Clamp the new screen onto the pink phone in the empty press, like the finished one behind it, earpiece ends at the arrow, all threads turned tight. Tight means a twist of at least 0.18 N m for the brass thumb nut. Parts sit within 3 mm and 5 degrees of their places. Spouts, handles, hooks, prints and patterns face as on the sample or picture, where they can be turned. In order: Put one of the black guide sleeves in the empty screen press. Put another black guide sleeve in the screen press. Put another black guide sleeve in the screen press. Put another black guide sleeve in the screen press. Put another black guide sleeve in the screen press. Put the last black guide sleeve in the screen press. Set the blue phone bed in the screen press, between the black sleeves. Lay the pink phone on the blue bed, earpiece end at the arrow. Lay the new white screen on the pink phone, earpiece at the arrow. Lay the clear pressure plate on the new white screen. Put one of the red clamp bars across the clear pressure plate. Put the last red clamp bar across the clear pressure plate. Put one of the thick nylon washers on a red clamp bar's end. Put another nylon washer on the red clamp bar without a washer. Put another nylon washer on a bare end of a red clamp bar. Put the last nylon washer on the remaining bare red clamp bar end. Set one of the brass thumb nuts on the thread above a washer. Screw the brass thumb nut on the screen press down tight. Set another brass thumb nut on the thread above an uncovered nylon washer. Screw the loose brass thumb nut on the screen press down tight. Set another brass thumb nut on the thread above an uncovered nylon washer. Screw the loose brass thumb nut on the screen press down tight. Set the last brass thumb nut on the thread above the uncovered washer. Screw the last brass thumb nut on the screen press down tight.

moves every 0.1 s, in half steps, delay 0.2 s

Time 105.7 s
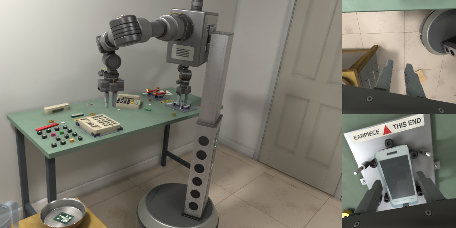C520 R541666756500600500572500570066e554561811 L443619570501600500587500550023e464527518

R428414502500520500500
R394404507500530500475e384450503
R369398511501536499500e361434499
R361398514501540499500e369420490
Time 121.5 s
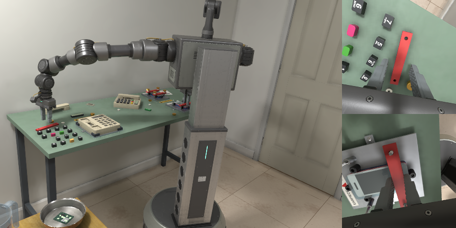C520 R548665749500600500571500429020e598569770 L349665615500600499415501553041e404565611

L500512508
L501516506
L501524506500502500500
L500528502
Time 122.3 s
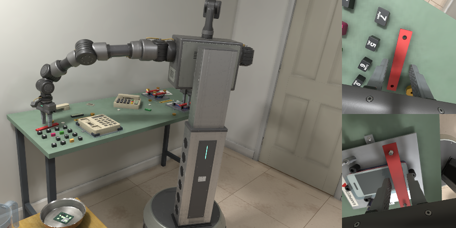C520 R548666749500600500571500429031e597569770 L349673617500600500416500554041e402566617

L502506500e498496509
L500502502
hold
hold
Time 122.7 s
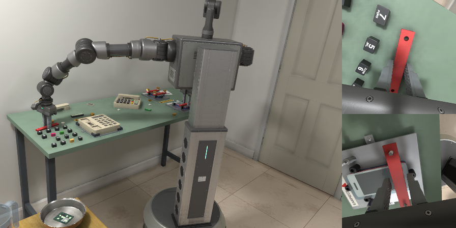C520 R548666749500600500571500429031e597569770 L349675617500600500416500554020e401565619

hold
hold
L500502498500500500490
hold
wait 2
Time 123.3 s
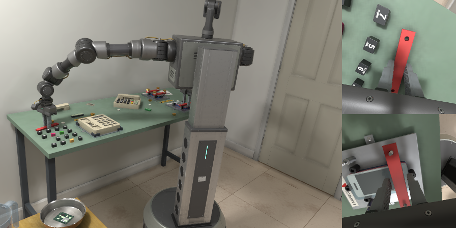C520 R548666749500600500571500429031e597569770 L349675617500600500416500554020e401565619

R500490500 L500494500
R502480501 L503484503
R514462505 L514458513
R533450508500500502507 L530434528e519466444
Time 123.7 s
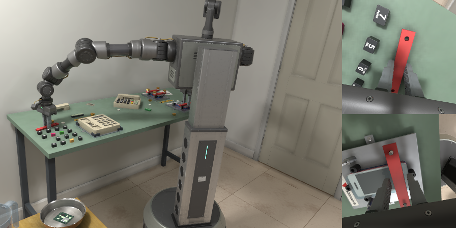C520 R548664749500600500571500429031e598568770 L349674617500600500416500554020e401565618

R566452517500496502500 L555418554e524456432
R597464525500494500500 L578416582500504500500
R622482534500494500500e624474509 L593434603
R631494538500494500500e636482499 L601462609502504500500
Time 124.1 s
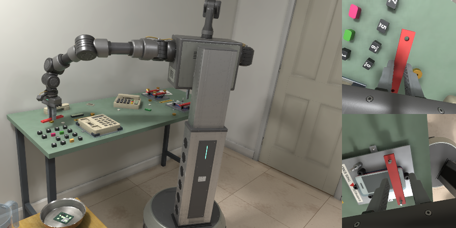C520 R559655752500600500572501431038e610561772 L358660627500600500416500554020e406557605

R622500536500494500500e630488491 L603486608501504498500e501496494
R607502531500494498500 L605498606501504498500e493510512
R575502521500494498500 L606504606500504498500
R544498512 L606502606500504498500
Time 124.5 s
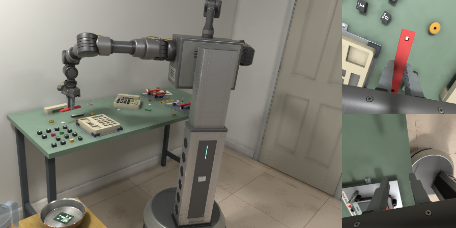C520 R584655759499600500575501434038e636558771 L378654648499600500418500557020e407556603

R518498506 L608502605501504498500
L609502601501504498500
L611502598
L610500596500504500500
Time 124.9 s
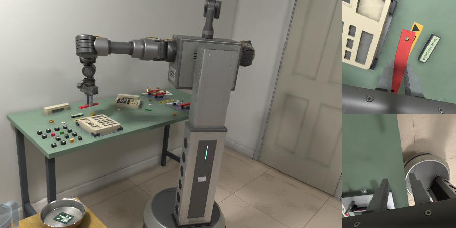C520 R589654760500600500576500435038e642558770 L399655668500600500419500559020e402559614

L612498594500504500500
L614498595500504500500
L614500593500504498500e489520647
L613500591500504498500
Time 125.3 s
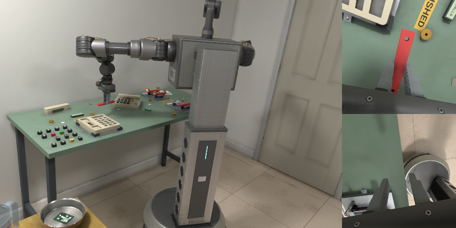C520 R589654760500600500576500435038e642558770 L421655687499600500421499561020e397564637

L613498590500504500500e514504665
R502500500 L619500588500504500500e532488680
L616498587500504500500e551472681
L616498587500504500500e567478671
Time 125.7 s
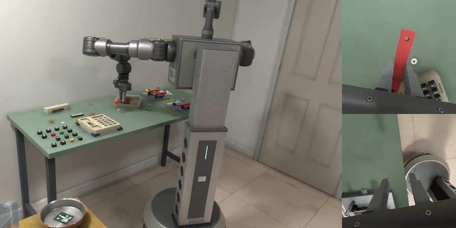C520 R589654760500600500576500435038e642558770 L444655705500600500423500564020e400565671

L620498586500504498500e583478661
L620500584500504498500e594480648
L619500582502504500500
L623498581502504500500
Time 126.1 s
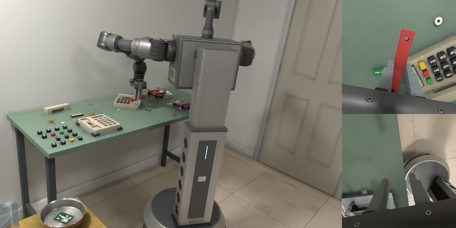C520 R589655760500600500576500435038e642558770 L467655722500600499425500566020e416560703

L624498578502504500500
L624498578500504500500e620502592
L624498576500504500500e623500579
Re500500502 L626500576500504500500e624502568
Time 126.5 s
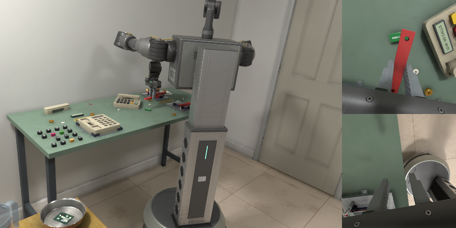C520 R589655760500600500576500435038e642558770 L491655738500600500426500568020e439561725

L625500574502504500500e625504556
L627500572502504500500e629506546
L620502567502504500500e624508535
L607506558502504500500e618500527
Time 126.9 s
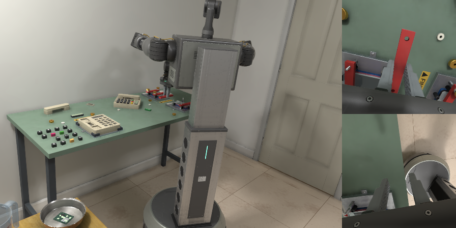C520 R589654760500600500576500435038e642558770 L517655753499600500428500570020e465561737

L578514542e593494516
L546518526e560496508
L517514512
L503506503
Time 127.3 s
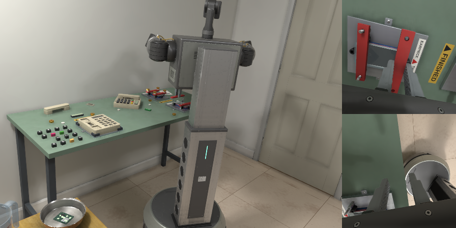C520 R590655760500600500576500435038e642558770 L533657762499600500429499571020e484561741

hold
hold
hold
L500500500
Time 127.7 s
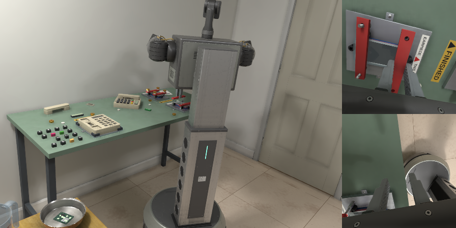C520 R589654760500600500576500435038e642558770 L534658762500600501429499571020e484561741

L498504500
L498508500
L500510500
L500510500
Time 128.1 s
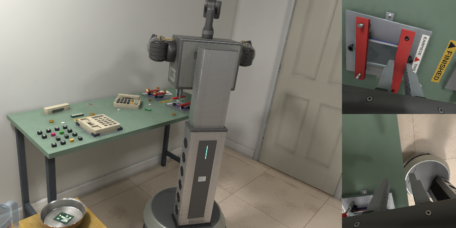C520 R589654760500600500576500435038e642558770 L534659763500600500429499571020e485562741

L500510500
L500510500
L500510500
L500510500
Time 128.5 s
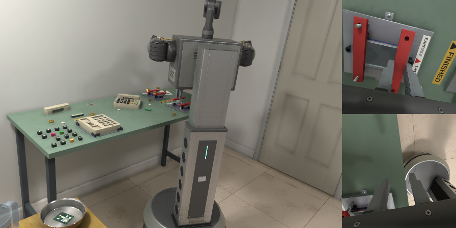C520 R589654760500600500576500435038e642558770 L534661763500600500429499571020e485564741

L500512500
L500512500
L500512500
L500510500
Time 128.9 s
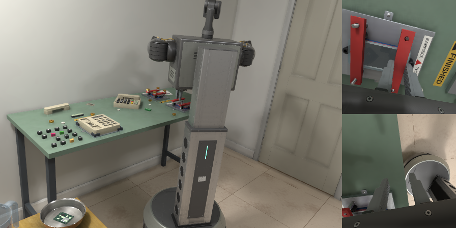C520 R589654760500600500576500435038e642558770 L534664763500600500429499571020e485565740

L500510500
L500508500
hold
hold
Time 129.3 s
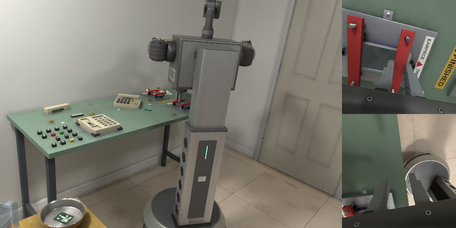C520 R589654760500600500576500435038e642558770 L534666763500600500429499571020e486567740

L498502499500500500511
hold
hold
L500500500
hold
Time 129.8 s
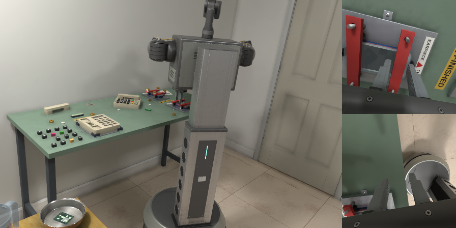C520 R589655760500600500576500435038e642558770 L534666763500600500429499571031e486567740

hold
L500490498
L493478496500502498500
L472458486
L444446473500506500500e435452495
L411456456498508500500e406454486
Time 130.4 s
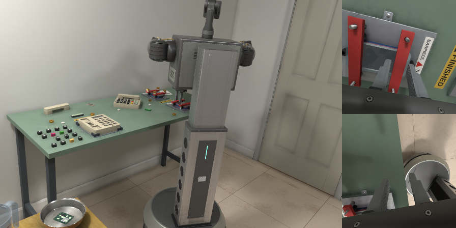C520 R589655760500600500576500435038e642558770 L533663762500600500430500571031e482564740

L385476442498510500507e382470474
L371492435498512500500e369484462
L368498434500512500500e373488451
L368500434500512500500e372488441
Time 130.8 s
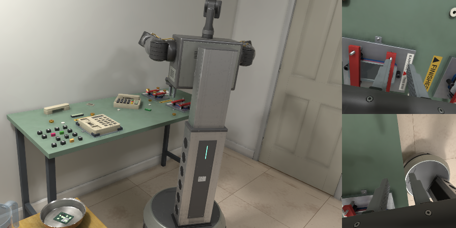C520 R589655760500600500576500435038e642558770 L514656753500600500434500575038e460557735

L368500434500512500500e376492430
L368498434498512500500e377490419
L368502432498512500500e382496408
L369500436498512500500e391490399
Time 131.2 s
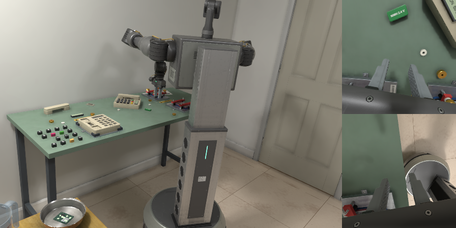C520 R589654760500600500576500435038e642558770 L488656740500600501441500581038e435555722

L368500434498512500500
L368498434500512500500
L370502433500510500500
L371504435500510502500e424516360
